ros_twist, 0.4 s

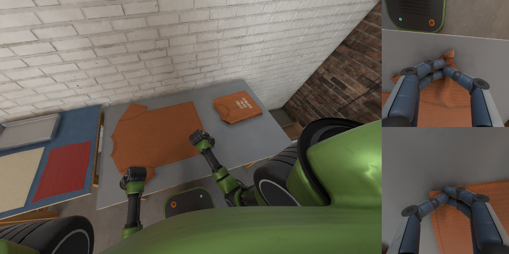R 394 -206 16, 0 0 -100, -1 100 0, 0, tips 0 -3 137, 12 7 141, -12 7 142. L 281 266 15, 0 0 -100, -1 100 0, 0, tips 0 4 138, 12 -9 142, -12 -10 143. Base. Head -15 58. Camera 98 -17 855, 51 -14 -85, -26 -97 0

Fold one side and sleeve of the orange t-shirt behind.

right_twist: {linear: {x: 0.000, y: 0.009, z: -0.003}, angular: {x: 0.00, y: 0.00, z: 0.00}}
right_gripper: {position: 0.000}
right_thumb: {thumb_x: 0.000, thumb_y: 0.003, thumb_z: 0.003}
right_index: {index_x: 0.000, index_y: -0.003, index_z: 0.004}
right_middle: {middle_x: 0.000, middle_y: -0.004, middle_z: 0.003}
left_twist: {linear: {x: -0.003, y: -0.004, z: -0.008}, angular: {x: 0.00, y: 0.00, z: 0.00}}
left_gripper: {position: 0.000}
left_thumb: {thumb_x: 0.000, thumb_y: -0.004, thumb_z: 0.003}
left_index: {index_x: 0.000, index_y: 0.005, index_z: -0.001}
left_middle: {middle_x: 0.000, middle_y: 0.006, middle_z: 0.001}
cmd_vel: {linear: {x: 0.000, y: 0.000}, angular: {z: 0.000}}
head: {pan: 0.00, tilt: 0.00}
